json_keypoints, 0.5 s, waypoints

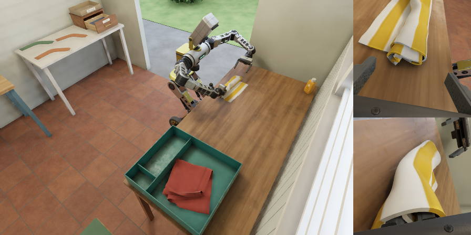R 411 -102 47, -1 91 -41, 15 41 90, 12. L 409 199 71, 0 -86 -50, -100 -2 4, 106. Base. Camera 944 -1368 1180, -44 51 -74, 79 61 -5
{"right": {"points": [411.8, -211.3, 96.1, 408.4, -108.4, 32.5, 413.4, -95.3, 61.5]}, "left": {"points": [408.7, 302.3, 131.8, 345.6, 197.4, 73.5, 471.6, 199.9, 68.9]}, "base": [0.0, 0.0, 0.000]}

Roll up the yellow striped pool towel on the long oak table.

{"right": {"points": [411.9, -211.1, 96.8, 408.8, -107.5, 34.7, 412.9, -96.4, 59.1]}, "left": {"points": [409.6, 293.4, 120.4, 346.7, 187.7, 63.2, 472.8, 188.3, 62.6]}, "base": [0.1, 0.0, 0.000]}
